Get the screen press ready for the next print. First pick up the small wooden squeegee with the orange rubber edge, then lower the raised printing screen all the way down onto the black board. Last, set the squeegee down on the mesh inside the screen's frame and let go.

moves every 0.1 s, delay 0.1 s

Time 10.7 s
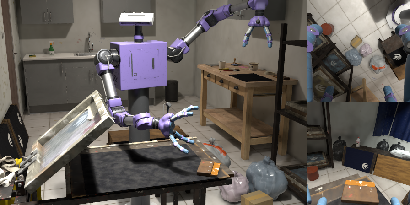C514 R551646689596507474476565428195t500367663i633500664m500633664r367500664 L666550849500600500410500456195t500610679i610500679m500390679r390500679

R523524481506502499500
R514515489504502500500
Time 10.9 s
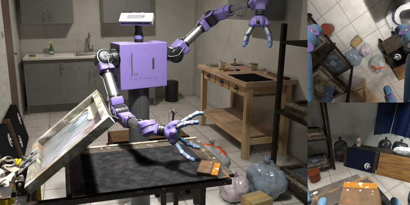C514 R557652684596507474476569431195t500367663i633500664m500633664r367500664 L666550849500600500410500456195t500610679i610500679m500390679r390500679

R505507494
hold
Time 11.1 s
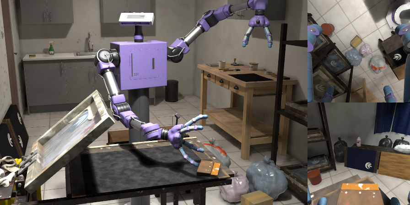C514 R560655683596508473476571433195t500367663i633500664m500633664r367500664 L666550849500600500410500456195t500610679i610500679m500390679r390500679

hold
hold
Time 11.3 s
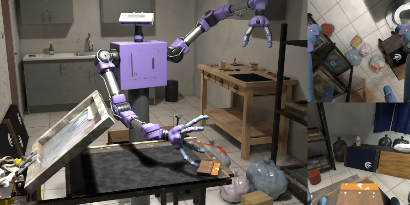C514 R560655682596508473475570433195t500367663i633500664m500633664r367500664 L666550849500600500410500456195t500610679i610500679m500390679r390500679

hold
R508509496500500501500
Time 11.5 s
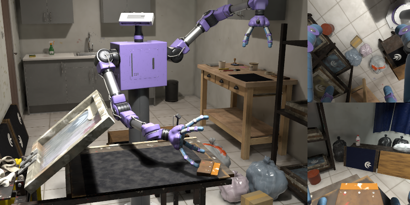C514 R560655682596508473475570434195t500367663i633500664m500633664r367500664 L666550849500600500410500456195t500610679i610500679m500390679r390500679

R517520493501501502500
R520524493501501503500
